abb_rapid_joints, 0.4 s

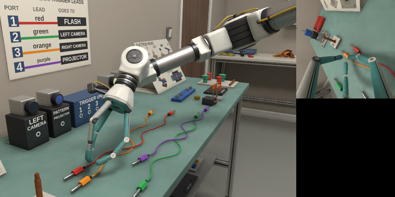R joints 71 16 -100 72 -60 46 -71, 478 228 50, -20 67 -72, 20 -69 -70, 19, tips 0 -18 198, 13 8 198, -13 8 198. Torso joints 438. Base. Camera -27 539 371, 68 -67 -28, -70 -71 0
MoveAbsJ [70.6,15.5,-99.7,72.1,-60.3,45.8,-70.6], vmax, fine, tool0;
g_MoveTo 19.0;
Set_thumb [0.0,-17.7,198.3];
Set_index [13.0,7.5,197.8];
Set_middle [-13.0,7.5,197.8];
Set_torso [438.1];
Set_base [0.0,0.0,0.0];

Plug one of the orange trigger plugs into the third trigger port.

MoveAbsJ [67.6,11.6,-100.6,67.9,-61.6,43.5,-71.5], vmax, fine, tool0;
g_MoveTo 26.4;
Set_thumb [0.0,-19.7,199.3];
Set_index [17.0,9.5,199.8];
Set_middle [-17.0,9.5,199.8];
Set_base [0.0,0.2,0.0];
